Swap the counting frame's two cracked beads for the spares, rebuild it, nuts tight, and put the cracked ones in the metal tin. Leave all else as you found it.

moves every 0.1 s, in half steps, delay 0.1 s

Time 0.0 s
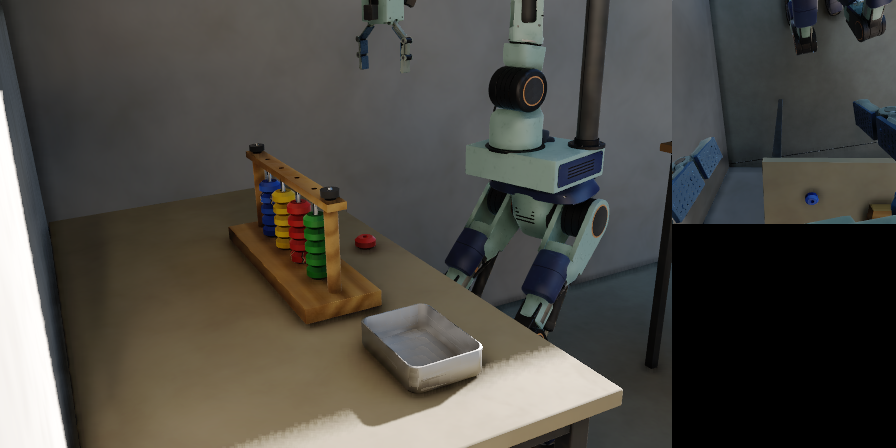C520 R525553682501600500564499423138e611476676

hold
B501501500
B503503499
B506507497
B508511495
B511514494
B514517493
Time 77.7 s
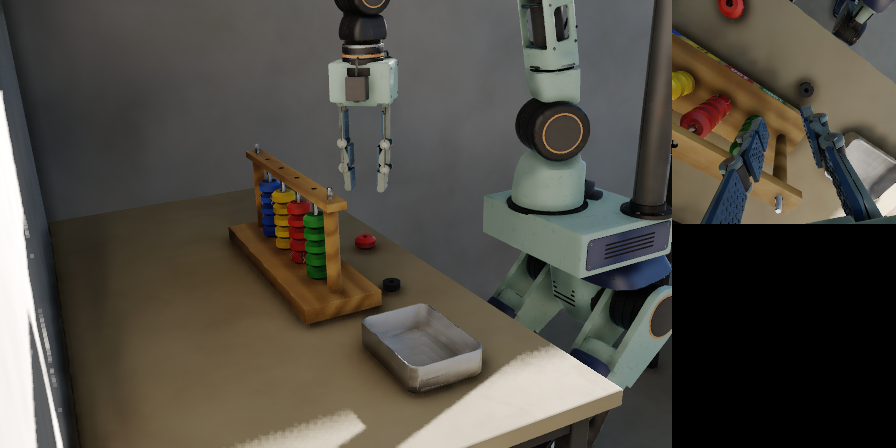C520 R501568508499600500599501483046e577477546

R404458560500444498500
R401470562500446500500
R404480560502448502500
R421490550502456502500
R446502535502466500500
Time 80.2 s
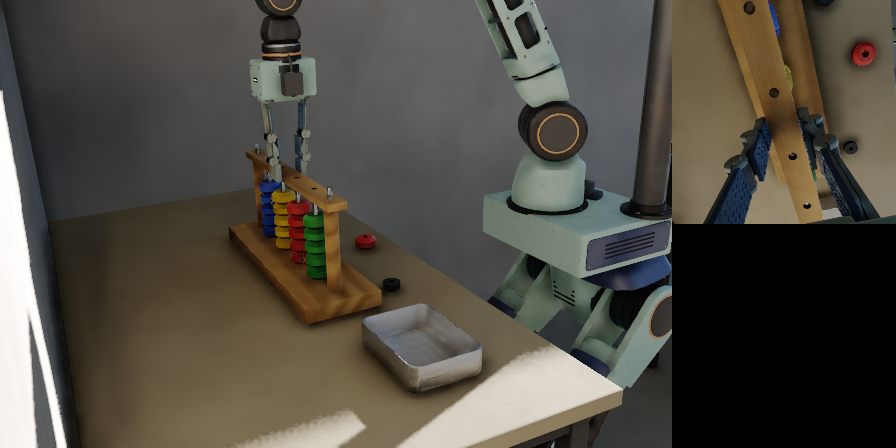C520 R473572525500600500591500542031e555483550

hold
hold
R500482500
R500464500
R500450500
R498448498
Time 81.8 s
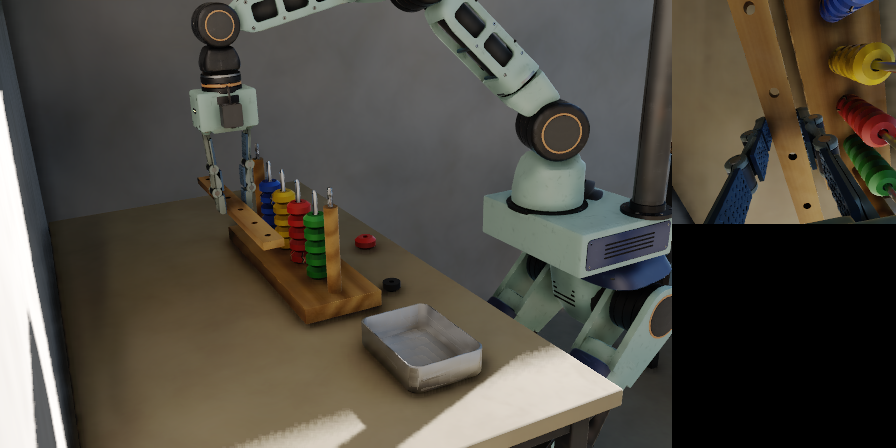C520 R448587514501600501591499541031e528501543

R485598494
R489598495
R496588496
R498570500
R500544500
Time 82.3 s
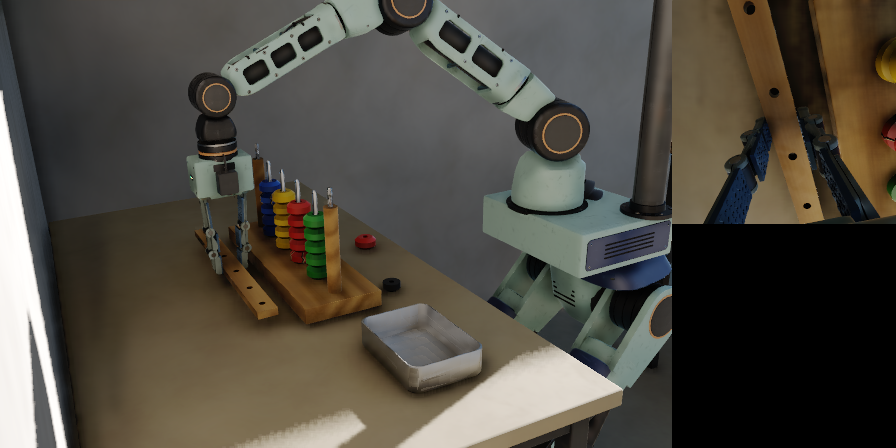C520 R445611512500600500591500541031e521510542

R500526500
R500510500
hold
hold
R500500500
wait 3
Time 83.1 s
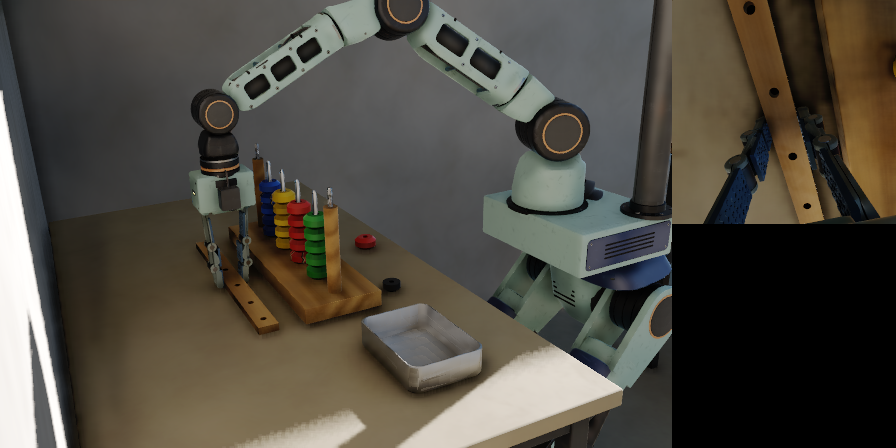C520 R445615512500600500591500541031e520511542

R500500500500500500513
hold
hold
hold
R500492500
R500474500
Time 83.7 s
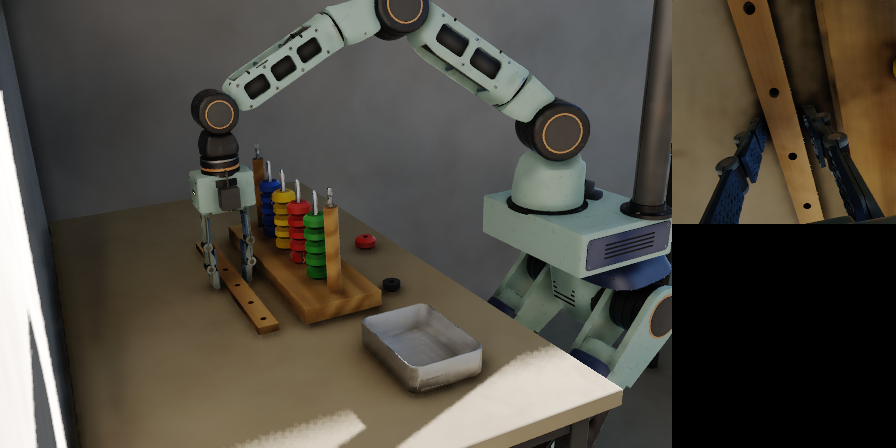C520 R445615512500600500591500541044e520510542

R500448502
R500422502
R502404504
R503396506
R506394513
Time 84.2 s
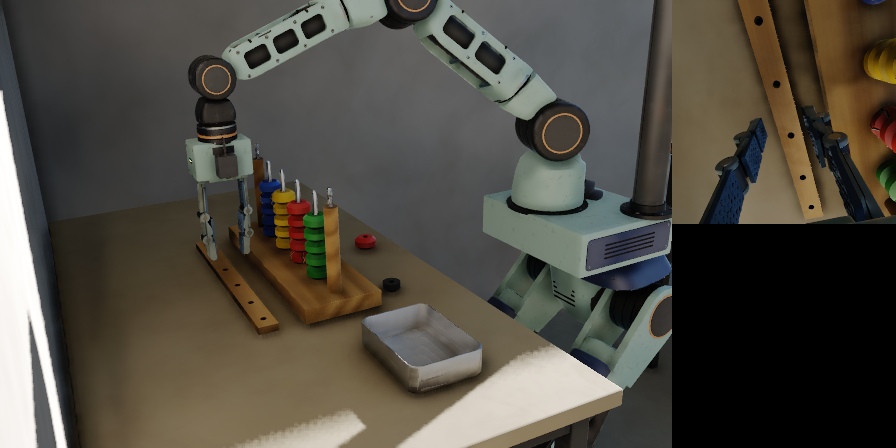C520 R445595513499600500591500541044e526504543

R511398523
R516404534500500498510
R522412552
R528430569
R534456585
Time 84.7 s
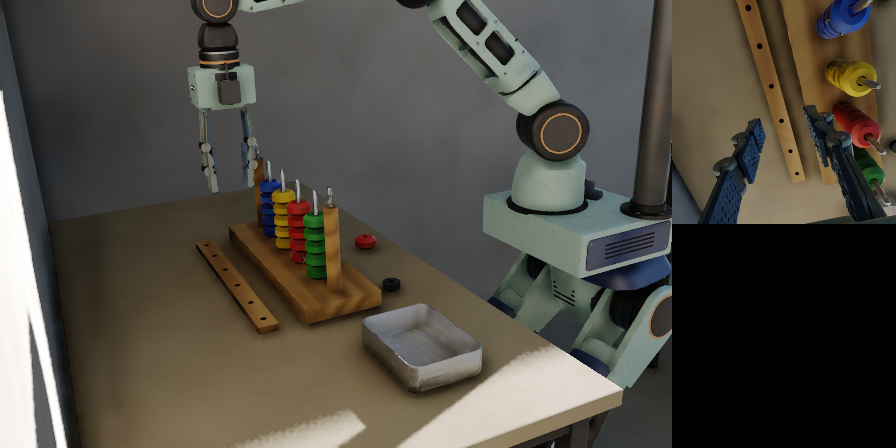C520 R450569523500600500591500541054e535495548

R539480594
R542492598
R536502586
R526512565
R517514540
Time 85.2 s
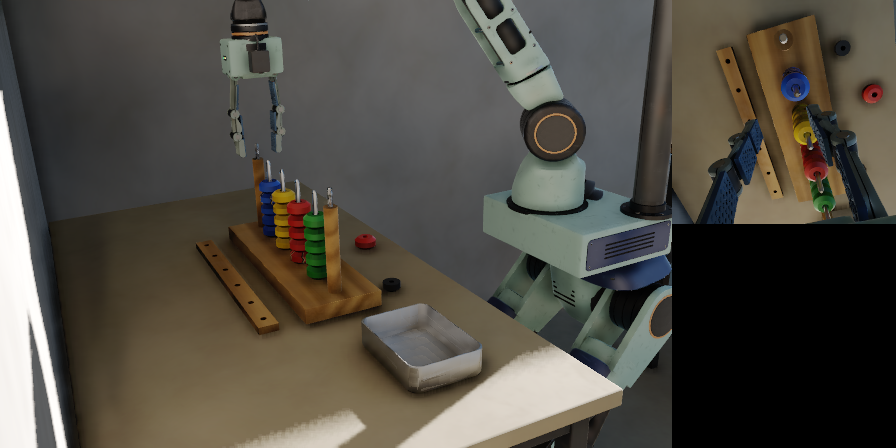C520 R459565545500600500591501541054e546488556

hold
R500502504
hold
R500500500
R500506498
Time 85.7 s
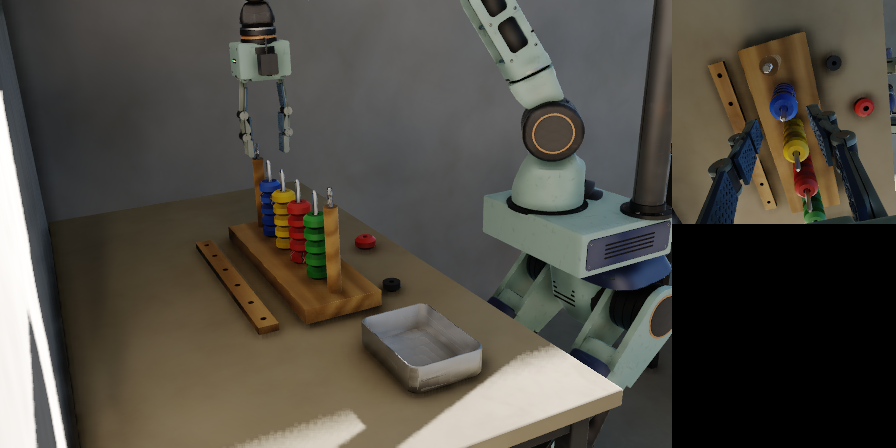C520 R461567551500600500591500541054e548487557

R500522498
R500544498
R498566500
R498576500
R500570500
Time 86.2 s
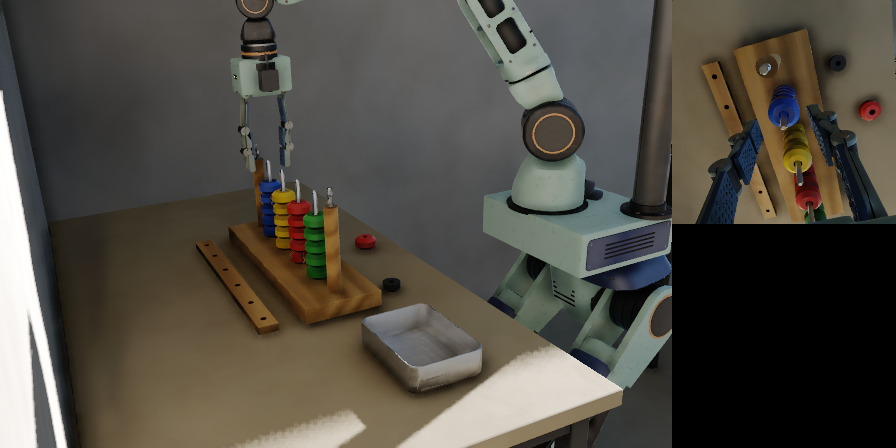C520 R461578550500600500591500541054e545489558

R500558500
R500540500
R500524500
hold
hold
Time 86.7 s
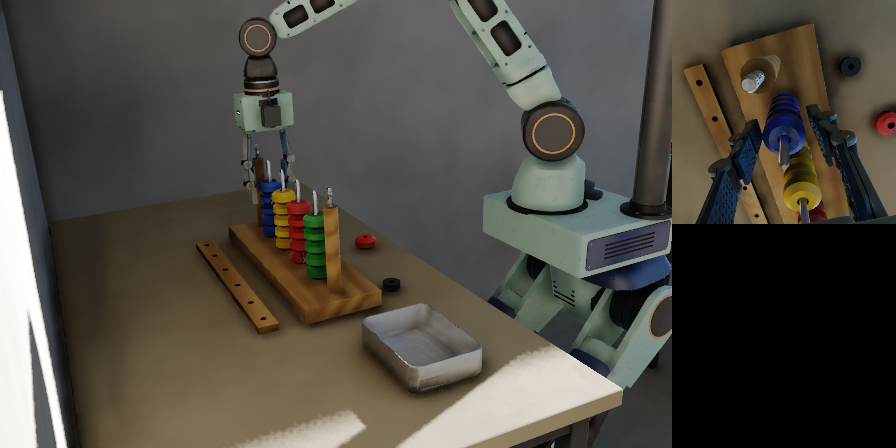C520 R461590550500600500591500541054e542490558

R502500498500500500481
hold
R500500500
hold
hold
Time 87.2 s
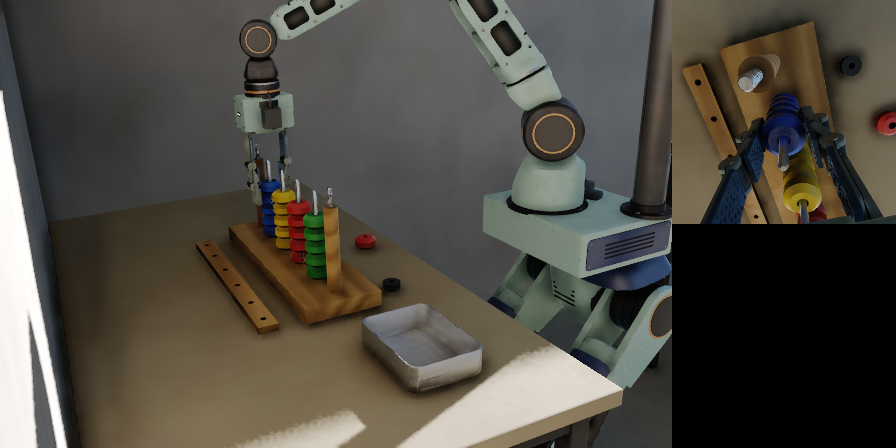C520 R461590550500600500591500541040e543490558

hold
R500476500500500500493
R500452500
R500430500
R500416500500500500504
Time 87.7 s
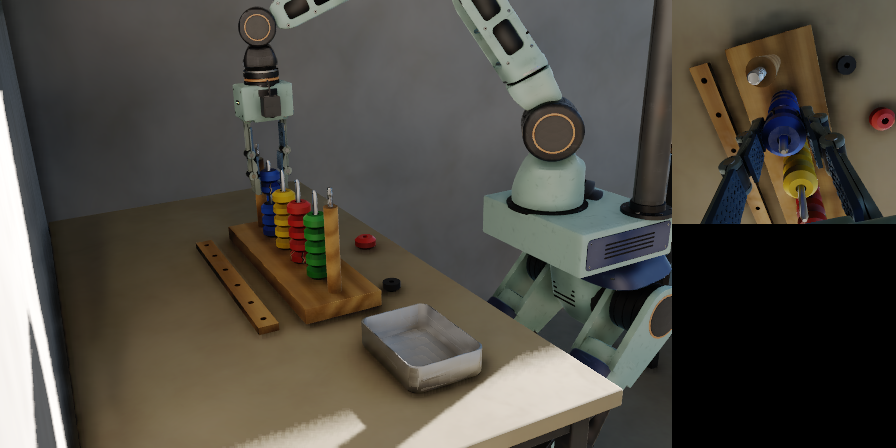C520 R461583550500600500591500541039e544489558

R500410500
R502410498
R508414481
R522420461
R538440429
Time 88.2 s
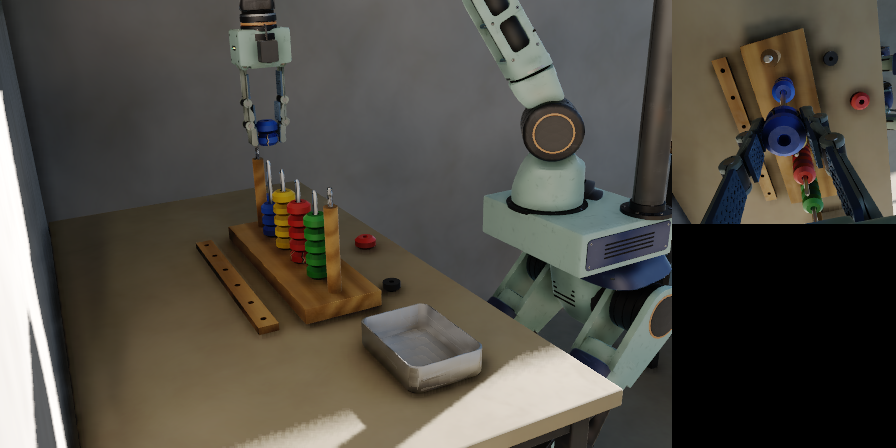C520 R463557546500600500591500541039e550485555

R553462401
R561484388
R563496386
R563504386
R561510386
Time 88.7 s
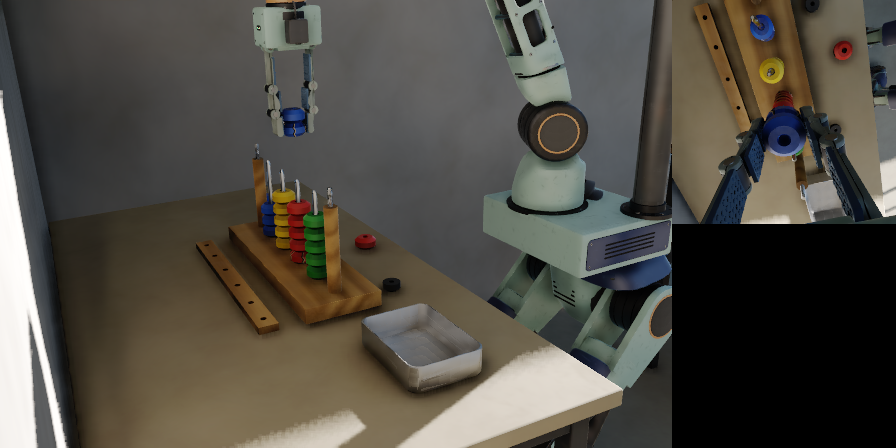C520 R479552517500600501591500541039e561480547

R563516384
R563518386
R561522386
R561526388498502500500
R561532388
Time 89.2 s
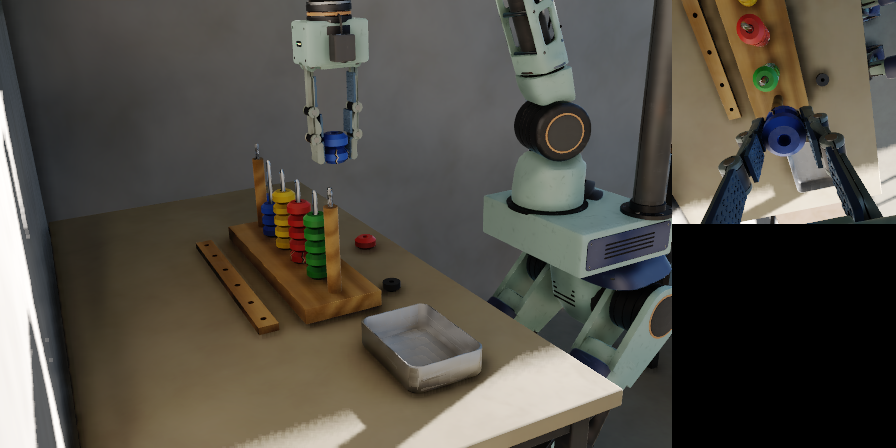C520 R496558486499600501591500541039e565480540

R560538390498500498500
R556548395
R555558399
R552572407
R545586418
